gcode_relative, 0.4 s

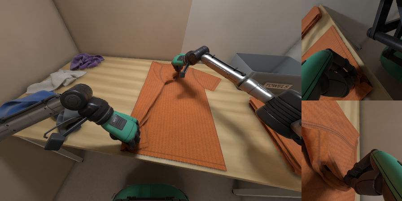R 777 -184 48, 46 -31 -83, 65 76 8, 0, tips 15 48 123, 22 52 126, 2 50 127, -12 47 122, -28 49 109. L 316 79 31, 0 -2 -100, 31 95 -1, 0, tips 15 -53 118, 23 -59 126, 4 -48 121, -12 -49 122, -28 -52 109. Base. Head 0 34. Camera 188 0 401, 67 0 -74, 0 -100 0

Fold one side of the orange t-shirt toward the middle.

T1 G91 G1 X0.6 Y-4.7 Z-12.2 A-0.3 B0.8 C-0.2 S0.0
T2 G91 G1 X0.2 Y-1.7 Z-2.9
